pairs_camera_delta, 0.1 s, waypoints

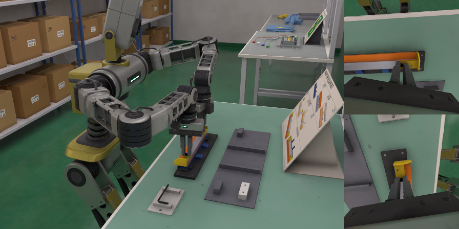R 50 130 1247, 2 93 38, -97 -7 22, 9. L 115 58 1422, 1 93 38, 58 -31 75, 9. Base. Camera 650, -1 -93 -38

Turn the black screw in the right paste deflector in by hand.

R: position x=+0 y=-1 z=+0 rotation rx=-0.1 ry=-0.7 rz=+0.0 grip=+8 | L: position x=+0 y=-1 z=+0 rotation rx=+0.0 ry=-0.6 rz=-0.3 grip=+8 | base forward=+0 left=+0 turn_left=+0.0
